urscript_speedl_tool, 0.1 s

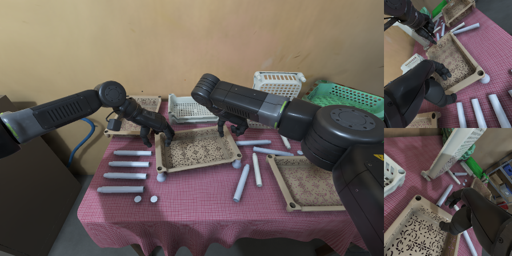R 141 429 456, 0 100 0, 98 0 20, 44, tips 15 18 124, 23 77 126, 6 76 125, -10 40 66, -22 39 60. L -117 429 403, 0 100 0, -98 0 -20, 44, tips 15 -17 124, 24 -76 126, 7 -76 125, -10 -40 66, -21 -39 60. Base. Head 0 31. Camera 514, 0 66 75, 100 0 0

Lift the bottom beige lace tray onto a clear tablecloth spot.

speedl(in_tool([0.000, 0.004, 0.074, 0.00, 0.00, 0.00]), a=5) # right
rq_move(139) # right
set_thumb([0.000, 0.000, 0.000]) # right
set_index([0.000, 0.000, 0.000]) # right
set_middle([0.000, 0.000, 0.000]) # right
set_ring([0.000, 0.000, 0.000]) # right
set_little([0.000, 0.000, 0.000]) # right
speedl(in_tool([0.000, -0.001, 0.075, 0.00, 0.00, 0.00]), a=5) # left
rq_move(136) # left
set_thumb([0.000, 0.000, 0.000]) # left
set_index([0.000, 0.000, 0.000]) # left
set_middle([0.000, 0.000, 0.000]) # left
set_ring([0.000, 0.000, 0.000]) # left
set_little([0.000, 0.000, 0.000]) # left
set_base([0.000, 0.000, 0.00])
set_head([0.00, 0.00])
